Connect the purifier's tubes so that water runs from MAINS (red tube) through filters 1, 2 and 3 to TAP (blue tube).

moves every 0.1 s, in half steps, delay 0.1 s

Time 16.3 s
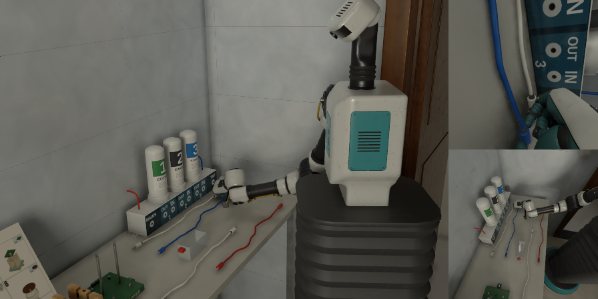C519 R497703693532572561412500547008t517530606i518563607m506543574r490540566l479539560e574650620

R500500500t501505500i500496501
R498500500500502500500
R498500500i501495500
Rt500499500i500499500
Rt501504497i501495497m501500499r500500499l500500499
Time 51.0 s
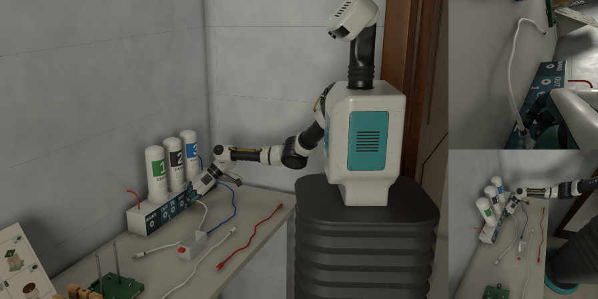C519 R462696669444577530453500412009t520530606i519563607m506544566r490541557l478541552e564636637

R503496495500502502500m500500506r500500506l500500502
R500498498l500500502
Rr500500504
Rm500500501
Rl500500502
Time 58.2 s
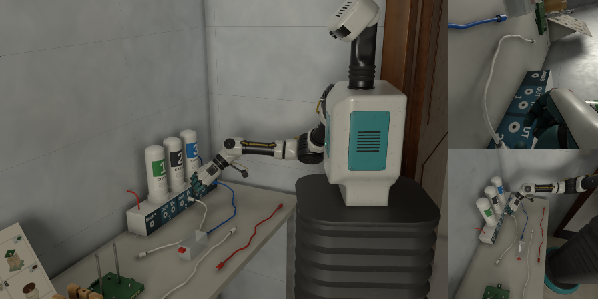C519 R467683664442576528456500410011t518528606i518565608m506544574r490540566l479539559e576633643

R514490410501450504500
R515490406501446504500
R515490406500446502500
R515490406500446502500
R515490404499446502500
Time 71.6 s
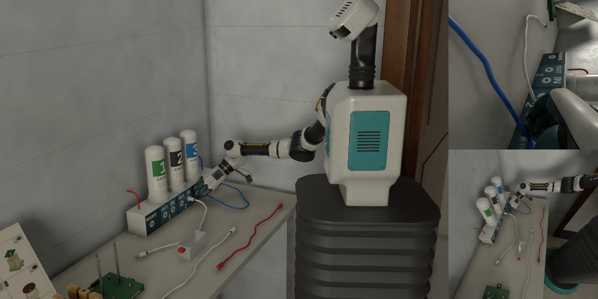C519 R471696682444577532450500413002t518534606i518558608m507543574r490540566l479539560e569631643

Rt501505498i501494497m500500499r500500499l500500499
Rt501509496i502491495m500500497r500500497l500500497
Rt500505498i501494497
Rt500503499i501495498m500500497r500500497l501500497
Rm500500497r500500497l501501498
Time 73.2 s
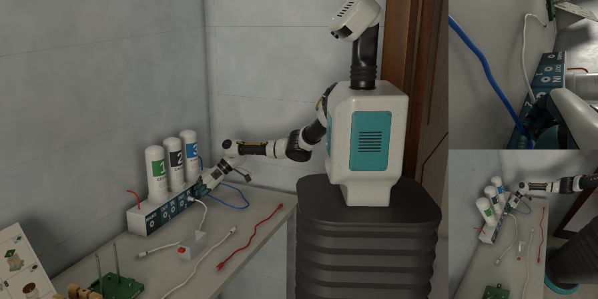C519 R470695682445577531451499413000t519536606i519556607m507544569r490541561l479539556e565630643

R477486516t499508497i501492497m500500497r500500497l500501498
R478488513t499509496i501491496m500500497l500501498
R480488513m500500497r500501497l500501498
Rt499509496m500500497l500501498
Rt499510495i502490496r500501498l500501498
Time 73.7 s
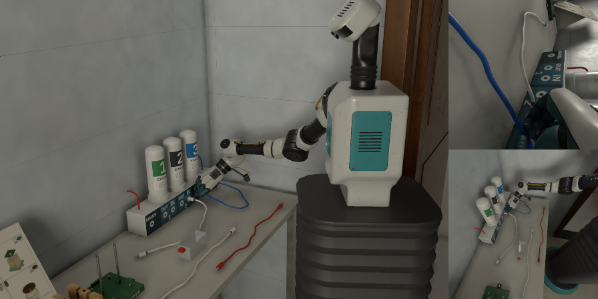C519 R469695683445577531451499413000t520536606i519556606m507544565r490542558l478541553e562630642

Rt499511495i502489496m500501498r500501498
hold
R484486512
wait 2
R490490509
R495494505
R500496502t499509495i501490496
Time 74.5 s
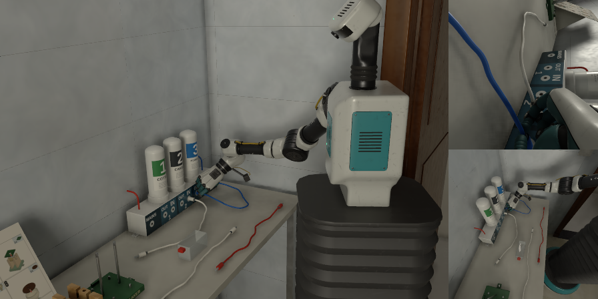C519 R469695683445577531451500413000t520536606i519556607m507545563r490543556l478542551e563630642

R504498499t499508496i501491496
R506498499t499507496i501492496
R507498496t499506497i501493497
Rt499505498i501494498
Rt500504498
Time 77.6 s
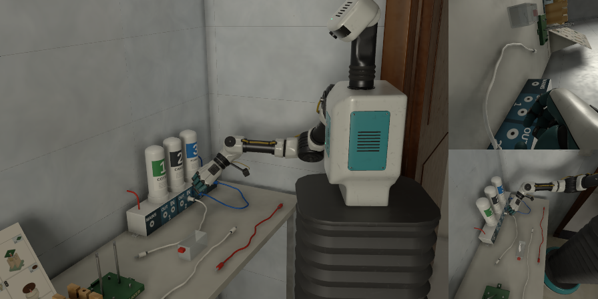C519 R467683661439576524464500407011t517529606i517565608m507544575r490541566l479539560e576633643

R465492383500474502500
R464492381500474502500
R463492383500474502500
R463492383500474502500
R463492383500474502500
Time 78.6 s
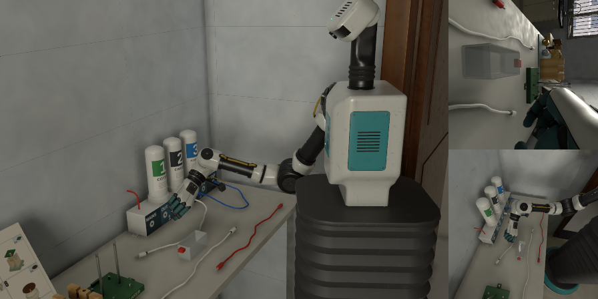C519 R448681606432573496505500400011t517529606i518565608m507544575r490541566l479539560e553647611

R471492402500478502500
R478492421500484502500
R487494454500490502500
hold
hold
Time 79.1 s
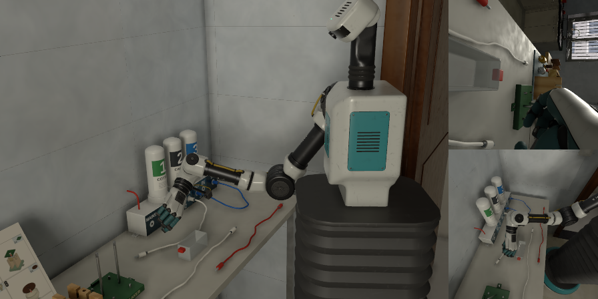C519 R441679584432572486521500402011t517529606i517565608m507544575r490541566l479539560e543646597

R502496500
hold
B503501500
B511504500
B523508499
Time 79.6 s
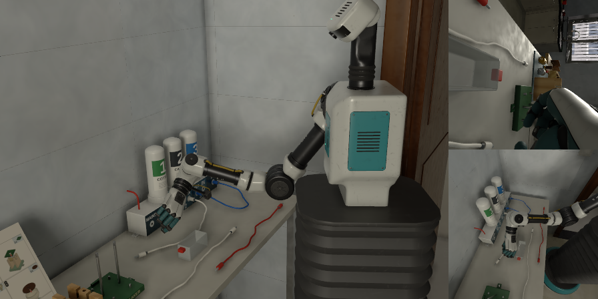C519 R441679584432572485522500402011t517529606i517565608m507544575r490541566l479539560e542646596

B533511499
R491504496500500498500 B536512499
B534511500
R502498500 B526509500
B514505500
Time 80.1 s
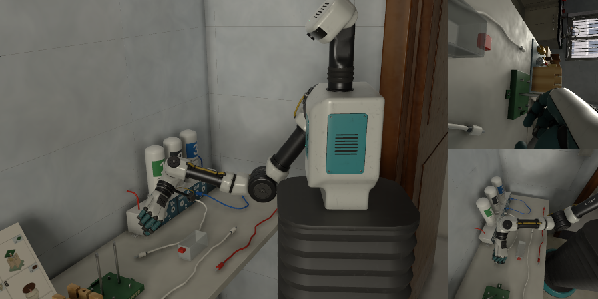C519 R425680580432572485521500402011t517529606i517565608m507544575r490541566l479539560e527646593

hold
hold
hold
hold
hold
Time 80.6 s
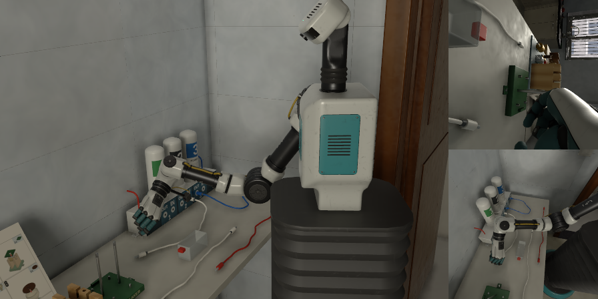C519 R424679580432572485521500402011t517529606i517565608m507544575r490541566l479539560e525646592

hold
hold
hold
hold
hold
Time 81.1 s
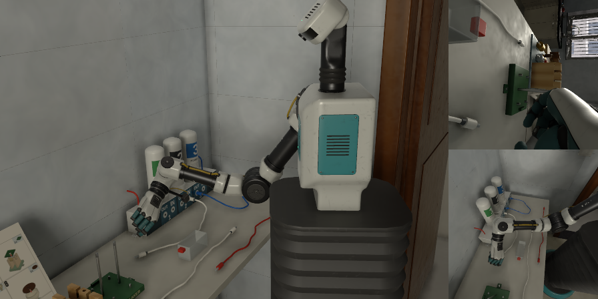C519 R422680580432572485521500402011t517529606i517565608m507544575r490541566l479539560e524646592

hold
R500518498
R500538498
R502552500
R502546500
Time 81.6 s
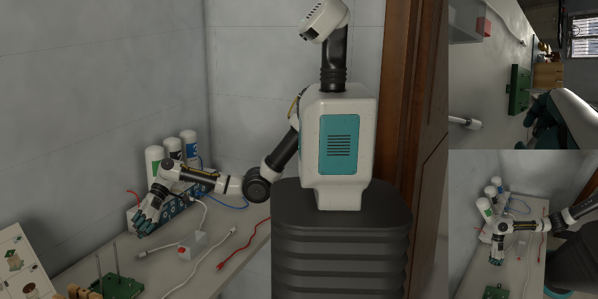C519 R422683580432572485521500402011t517529606i517565608m507544575r490541566l479539560e524646592

R504528499
hold
hold
R501496498
hold
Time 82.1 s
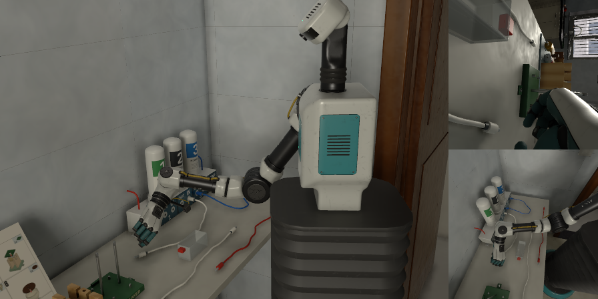C519 R423690580432572485521500402011t517529606i517565608m507544575r490541566l479539560e524646592

R502506500500498500500
R504522501500494500500
R505538503500490500500
R505544503500490500500
R504542501500492500500
R504536499
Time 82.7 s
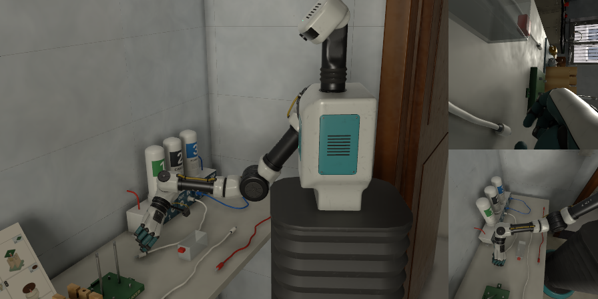C519 R423696581433572482526500403011t517529606i517565608m507544575r490541566l479539560e521644593

R503528497
R503520497
R501512498
hold
hold
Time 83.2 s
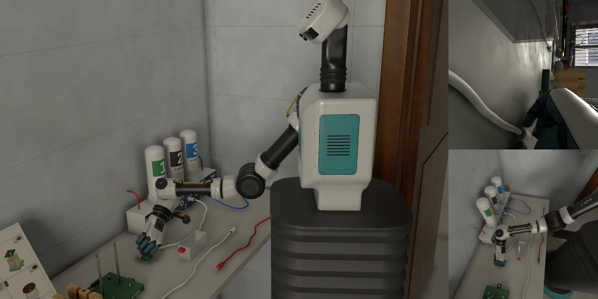C519 R423703581433572481528500404011t517529606i517565608m507544575r490541566l479539560e519642593

hold
Rt500505500i500495500
R501500498
Ri501495500
Rt500501500
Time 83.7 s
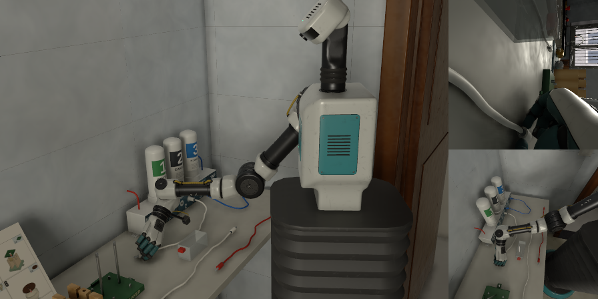C519 R423703580433572480528500404006t517532606i518562608m507544575r490541566l479539560e518642593

Rt501502498i501495498m500500498r500500499l500500499
Rt502509495i502489494m500500497r500500497l500500497
Rt502514492i503485491m500500497l501500497
Rt501512494i502487493m500500497r500500497
Rt501514493i503485492m500500497r499500497l501501498
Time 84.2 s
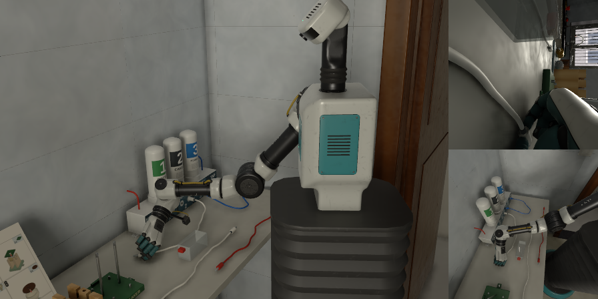C519 R423703580433572480528499404003t518534605i518560607m507544571r491541563l479539557e518642593

R504500499m500500497l501500498
Rm500500497r500500497l500500498
Rm500500497l500500498
Rm500500497r500501497l500500498
hold
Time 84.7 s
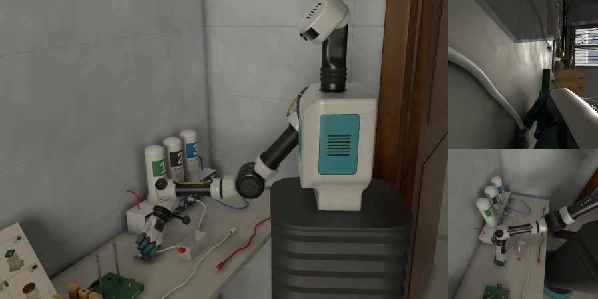C519 R423703581433572480528500404003t518535605i518560607m507544567r490541559l479540554e518642593

Rm500500497r500501498l500501498
R502492500500500502500
R502478500499500504500
R502456500498500509500i503484491m500501499r499501499l500501499
R501432498496500511500t500510495i502488493
R503410497497500515500t500505498i501492496m500501499l500501499
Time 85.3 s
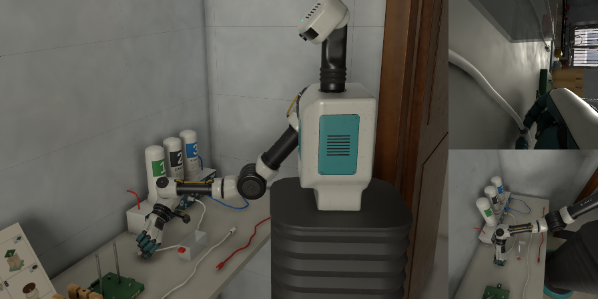C519 R423700581432570480528500404003t518534606i519560608m507544563r490542557l478541552e520643593

R503394497495500515500r500501499
R503386503496502517500t501506497
R503384514496506517500t501508496i502491494
R504400534495514515500t501510495i502489493
R508428562496524509500t501511495i503488493
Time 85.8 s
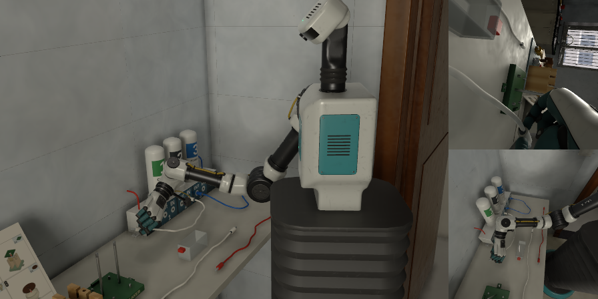C519 R423676582423561480526501403003t518534606i518559608m507545562r490543555l478542551e528647597

R510460586499534504500t501513494i503486492
R512486596500538502500t501514493i503485491
R518502596500540500500
R525508591500540498500i503486492
R538508584500540498500t501509497i502490495
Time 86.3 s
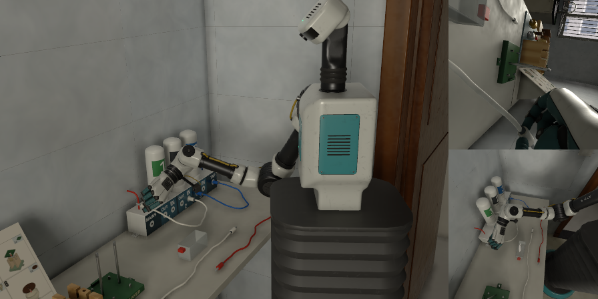C519 R425668601418558499501500400002t518535605i518559608m507545562r490543555l478542551e539648609

R553508576501540498500t501506498i502492496
R567508569501540498500t501508497i502490495
R578510564501540498500t501510495i502489493
R577518558499538496500t501511494i502487492
R572534553497536495500t500510495i502489493
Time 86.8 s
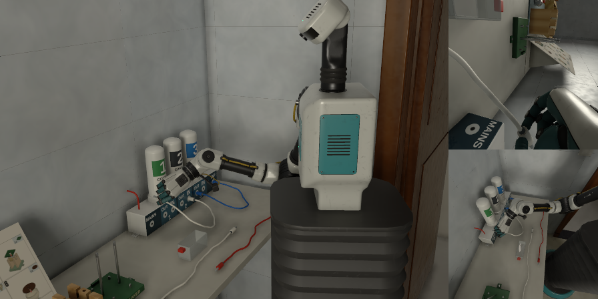C519 R438670620423560525469500405003t518534606i518559608m507545562r490543555l478542551e558649619

R554552545496530491500t501511495i503488493
R530568532495520487500t500510496i502489494
R509574521494510485500t500506498i501492496
R494570510492504485500i500492495
R487560505492502485500
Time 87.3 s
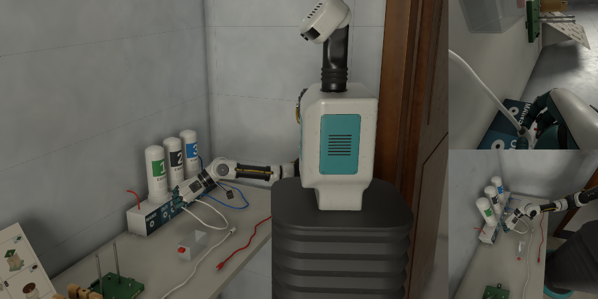C519 R450683631435566537451500413003t517534606i518559608m507545562r490543555l478542551e569648620

R483548506493500487500
R481534508493500489500t501507497i501491495
R481522508496500491500i501492495
R485510508496500493500
hold
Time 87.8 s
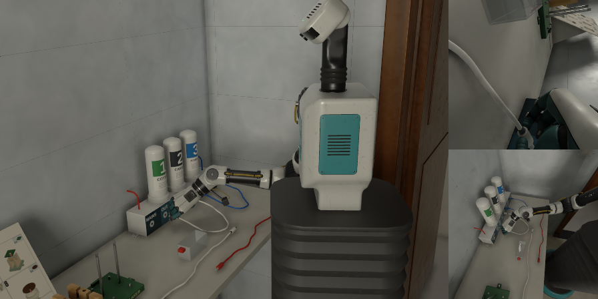C519 R446695633442574533450500413003t518534606i518559608m507545562r490543555l478542551e560650617

hold
R501498498
hold
hold
R498500499499498496500
R494504499497496495500
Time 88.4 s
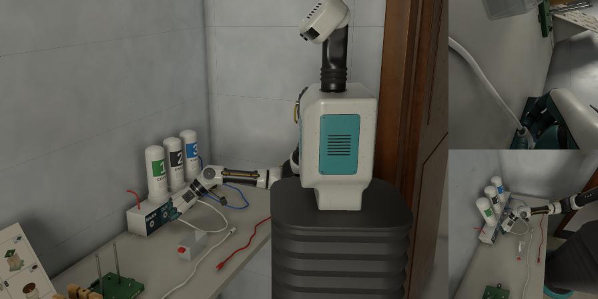C519 R445696633443576532450500413003t518534606i518559608m507545562r490543555l478542551e558649617

R488502503497496495500
R486500503
R489496505
R490496502
R492496502
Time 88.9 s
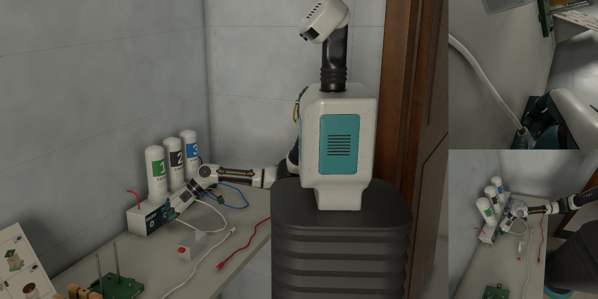C519 R443697634445578530452500412003t518534606i518559608m507545562r490543555l478542551e554649618

R494494501
R496494501
R498492500
R498492500
R498492500i502491495
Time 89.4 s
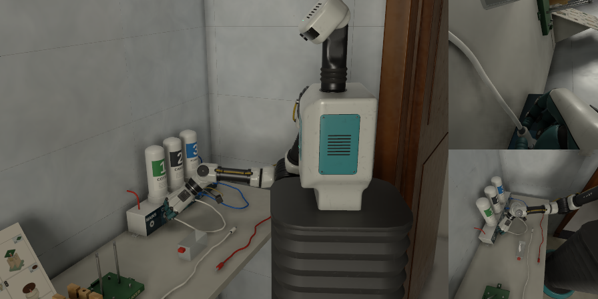C519 R442696635445578530452500412003t518534606i518559608m507545562r490543555l478542551e553648618

Rt500509496i502489493
Rt500511495i502488492
Rt500512494i503487491
Rt500514493i503485490
Rt501515492i504484489
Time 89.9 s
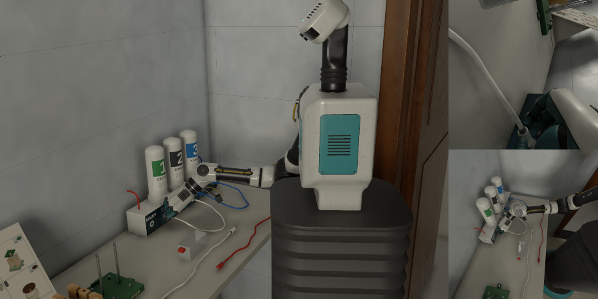C519 R442696635445578530452500412003t518534606i518559608m507545562r490543555l478542551e552648618

R498494500t501519490i504481487m500500501
R494494501t501519489
R493494504i504481486
R491492504
R489492507i504480486
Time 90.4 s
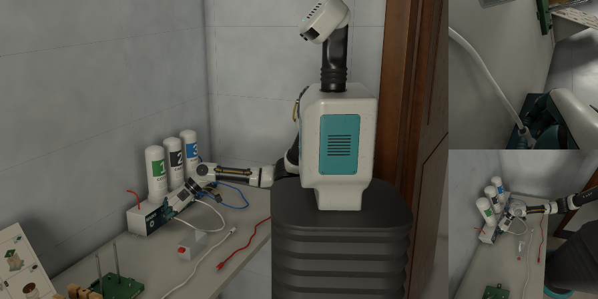C519 R441696635445578530452500412002t519535606i519559608m507545563r490543555l478542551e552648618

R485492508
R485492508
hold
hold
hold
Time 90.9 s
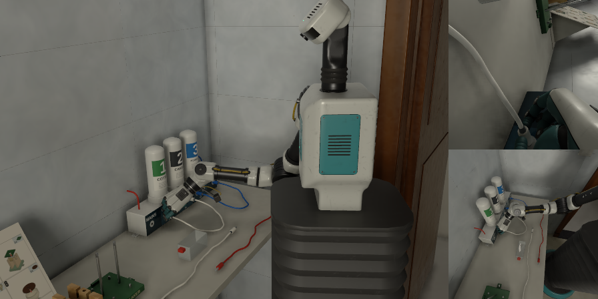C519 R440696636445578530452500412002t519535606i519559608m507545563r490543555l478542551e550647618

R496494501t500514493i503484490
R500494500t500505498i501494497
R500494498t500499500i500501500
Rt500497500i500503500
R501496498t500496501i500504500
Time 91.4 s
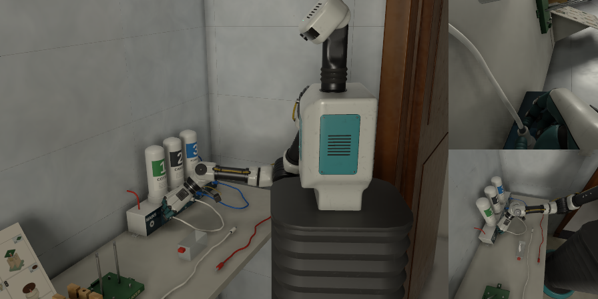C519 R440696636445578530452500412003t519534606i519559608m507545563r490543555l478542551e551648618

R505496495
R520498489500502502500t500499500i500502500m500499502r500499501l500499501
R531498483503504503500t499500500m500499505r500497503
R529498485i499501500m500498507r500499505l501498505
Rt499500500m500499507r500499504l501499504
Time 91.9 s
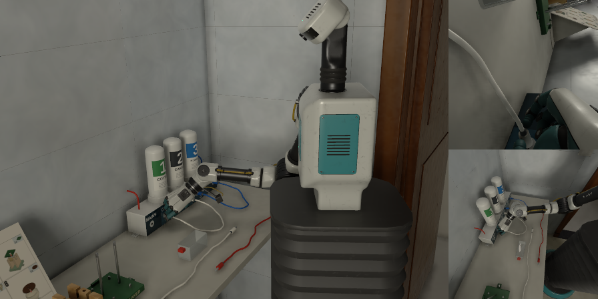C519 R443696635444577531451500413009t519530606i519564608m507544565r490542557l478541551e555649618

Rm499500506r500499507l501499506
Rr500499505
Rr500500504l501499504
Rl500500502
Rt499500500r500500501l500500501
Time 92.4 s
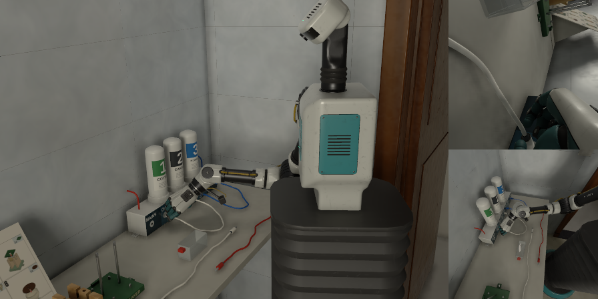C519 R444696634444577532450500413009t518530606i518565608m506543574r490540565l479539559e557649618

R500498498
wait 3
Rt500505500i500495500
R500498500
Ri500494500
Ri500495499
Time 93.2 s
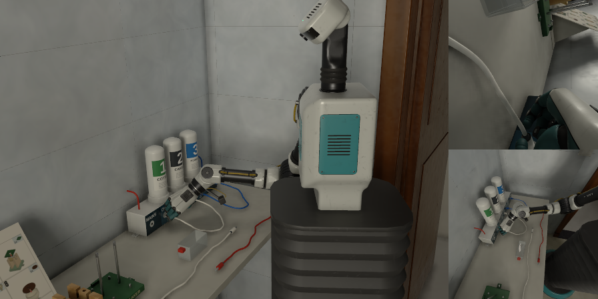C519 R444696634444577532450500413004t517534606i518561608m506543574r490540566l478539560e557649617

hold
Rt500497500i500499499
R501496498t501503498i501493497m500500499r500500499l500500499
Rt502511494i503487493m500500497r500500497l501500497
Rt502518489i504482488
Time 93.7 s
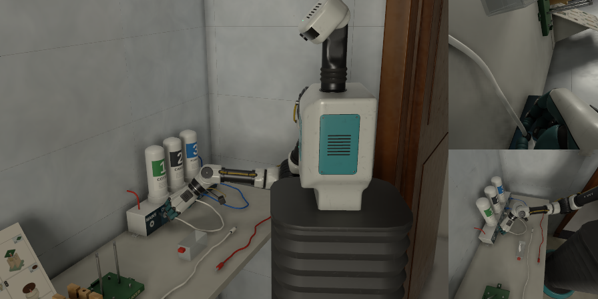C519 R444696634444577532450500413001t517535606i518557608m506543573r490540566l478539559e556649618

Rt502516491i504484490m500500497r500500497l501501497
Rt501511494i502488493m500500497r500500497l501501497
Rt500506497i501492496m500500497
Rt500502500i500496499m500500497r500500497l500500498
R500496498t499500500i500498499m501500497l500500498
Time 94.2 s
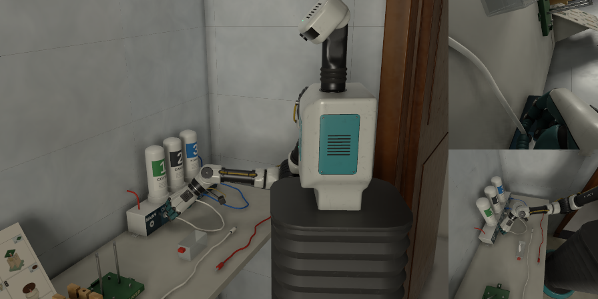C519 R444696634444577532450500413000t518538605i519554607m506543568r490540561l479540555e556649618

R498496500t500501500m500501498r500501498l500501499
R496496501m500501500r500502500
R494496501m500500502l500500501
R491494504t500501500i500497499r499500502l500499502
R487492505m500500503
R483490508i500498500m500500503r500499502l500499502
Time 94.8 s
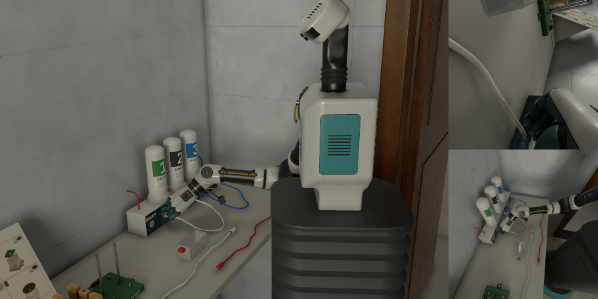C519 R444696634444577532450500413000t518536605i519555608m507544567r490541560l479540554e556649617

R480490511r500500502
R476486514t499501501m500500502r500500502l501500502
R475484514
R475484516t500503499i501496499l501500500
R473486517t500504499i501495499m500500498r500501498l500501498
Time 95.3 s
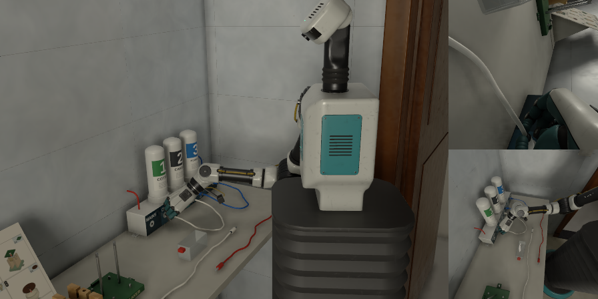C519 R443696634445578531451500413000t518536606i519555607m507543570r490541563l479540557e554648618

R473488517i500494499m500500497r500500497
Rt499506498i500493498m500500497r500500497l500500498
Rt499507497i501492497m500500497r500501497l500501498
Rt499508497i501491497m500500497r500501497l500501498
Ri501491497m500500497l500501498
